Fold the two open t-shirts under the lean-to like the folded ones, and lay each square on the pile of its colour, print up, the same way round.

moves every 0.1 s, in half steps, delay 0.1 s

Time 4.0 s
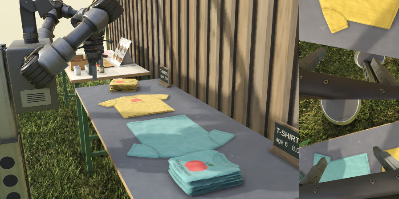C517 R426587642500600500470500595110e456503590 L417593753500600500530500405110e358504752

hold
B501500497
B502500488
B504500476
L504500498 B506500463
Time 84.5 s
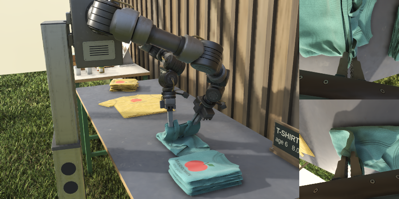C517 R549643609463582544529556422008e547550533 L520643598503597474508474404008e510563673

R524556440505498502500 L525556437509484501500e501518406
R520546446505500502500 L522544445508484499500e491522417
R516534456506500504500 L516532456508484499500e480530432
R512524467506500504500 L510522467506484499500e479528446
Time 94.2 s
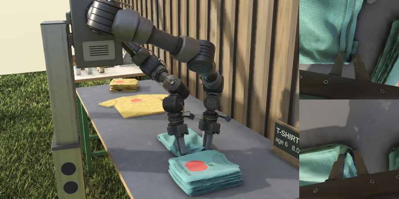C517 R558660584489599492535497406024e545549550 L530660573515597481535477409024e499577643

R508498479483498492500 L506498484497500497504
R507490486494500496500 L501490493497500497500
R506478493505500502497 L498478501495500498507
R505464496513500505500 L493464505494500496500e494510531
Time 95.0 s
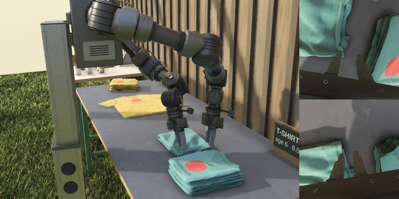C517 R561651580489599495536499407021e549541541 L529651571519595476534471410034e498579649

R498474505515500505497 L485470526488500497503
R496478506515500505500 L481474536488500497500
R495480509514502503500 L476476547486502497503
R490482513514502503500 L474476561486502497500
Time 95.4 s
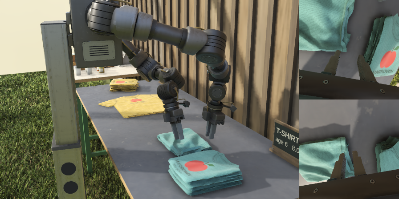C517 R561645581486599505535510407018e552538533 L526644576521593469533463413041e494582659

R490484513514500503500 L471478571486500497503
R489486515514500503500 L469480581488500497500e458502605
R485488517514500503496 L466482588488500497504
R484490518514500503500 L463484596487502499500
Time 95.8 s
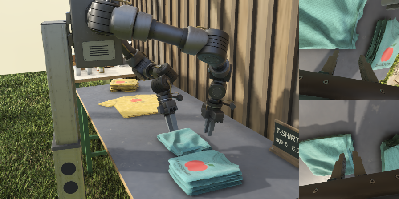C517 R559641584485598515535519408018e552537527 L521639590523589460531454417047e487584679

R484494518512500502500 L463488596487502499500
R490496513509500501500 L477492564
R495500504 L489498524
L500500500
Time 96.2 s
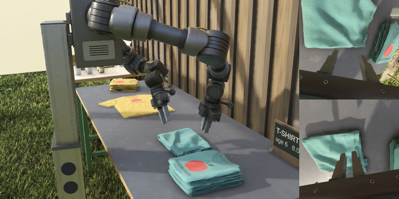C517 R556640587484596523535527410014e552538523 L514636608523585453530447420051e475583699

L503502497500500500500
hold
hold
hold
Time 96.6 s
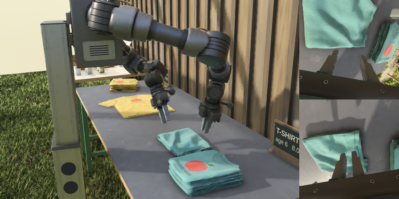C517 R556640587484596524534528410014e551538522 L514636608524585452530447421051e474583700

hold
hold
R500500500
hold
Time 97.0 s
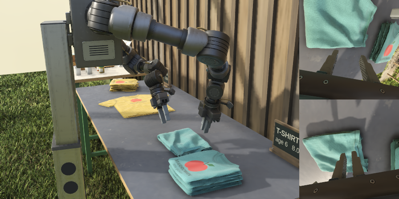C517 R556640587484596523534528410014e551538523 L514636608524585452530447421051e474583700

hold
hold
R500478474497500497504 L500502530496500500500
R502456447496502495507 L499506559491500499500
